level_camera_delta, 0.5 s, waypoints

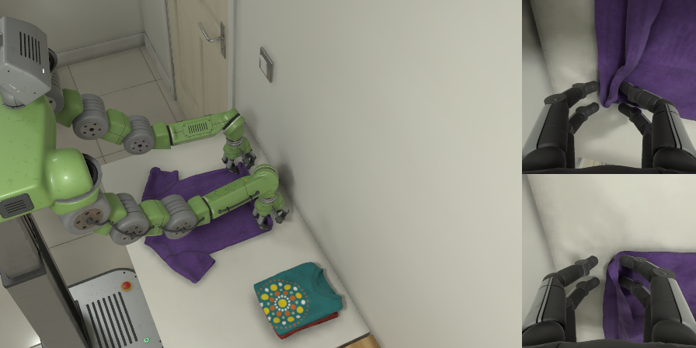R 111 1634 1057, 14 99 7, -89 15 -42, 30, tips 18 -23 147, 18 23 146, -18 23 146, -18 -23 146. L 1 1635 1288, 14 99 6, -89 15 -43, 29, tips 19 23 147, 18 -22 147, -18 -23 147, -18 23 147. Base. Camera 1658, 4 79 61, 100 -5 0

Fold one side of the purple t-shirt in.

R530490514508500482499t500500500i500500500m500501500r500500500 L531490515508500482501t500500500i500499500m500499500r500500500 B500500500
